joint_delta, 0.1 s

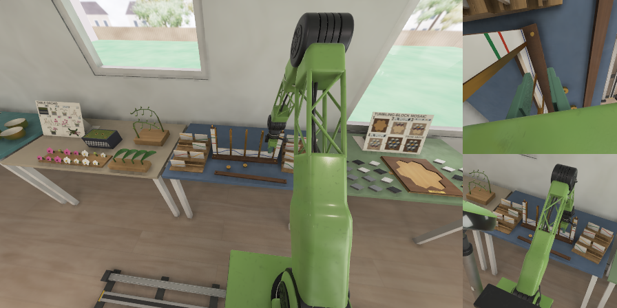R joints -3 44 113 -2 19 -86, 816 34 868, 9 0 -100, -100 0 -9, 28. Torso joints 663. Base. Camera 22 204 1588, 71 8 -70, 11 -99 0

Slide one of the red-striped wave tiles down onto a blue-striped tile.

R509464551502487489500 B500500500
